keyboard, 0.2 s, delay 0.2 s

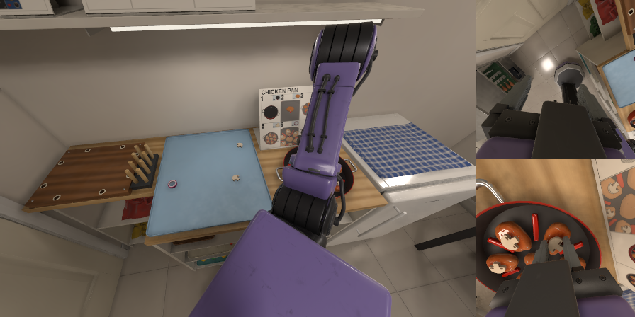R 305 562 510, 0 100 0, 13 0 99, 30. L -546 206 -80, 0 100 0, 58 0 81, 94. Base. Head -54 49. Camera 612, 0 75 66, 100 0 0

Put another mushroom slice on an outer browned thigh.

R> w1 z14
